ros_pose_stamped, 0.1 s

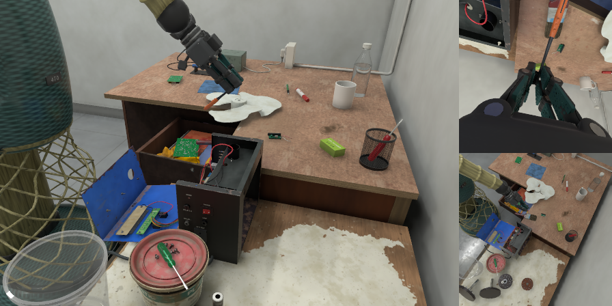R 734 70 331, 67 12 -74, -7 99 10, 12. Camera 972 -818 639, -23 83 -50, 96 27 2
pose: {position: {x: 0.7339, y: 0.0700, z: 0.3307}, orientation: {x: -0.016, y: 0.931, z: 0.059, w: 0.359}}
gripper: {position: 0.0125}

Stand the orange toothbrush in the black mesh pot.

pose: {position: {x: 0.7820, y: 0.0769, z: 0.3375}, orientation: {x: -0.023, y: 0.914, z: 0.071, w: 0.400}}
gripper: {position: 0.0000}
